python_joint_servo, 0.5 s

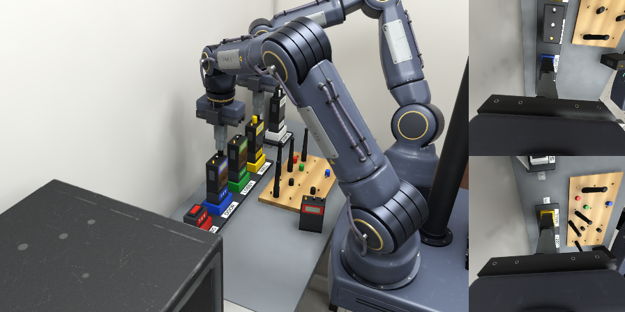R joints 8 29 25 90 -33 71 -63, 490 -191 190, 1 0 -100, -100 -1 -1, 0. L joints -23 39 5 82 -22 70 127, 491 36 191, 1 -1 -100, -100 0 -1, 0. Torso joints 540. Base. Camera 17 915 763, 38 -77 -52, -89 -45 1
right.servo_j([0.148, 0.511, 0.432, 1.566, -0.584, 1.243, -1.106])
right.gripper.move(0.000)
left.servo_j([-0.407, 0.673, 0.084, 1.433, -0.388, 1.217, 2.218])
left.gripper.move(0.000)
torso.move(0.540)
base.move(0.000, 0.000, 0.000)

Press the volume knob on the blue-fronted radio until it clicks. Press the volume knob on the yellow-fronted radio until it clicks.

right.servo_j([0.144, 0.512, 0.432, 1.553, -0.574, 1.265, -1.113])
left.servo_j([-0.398, 0.698, 0.075, 1.459, -0.392, 1.173, 2.220])
torso.move(0.538)
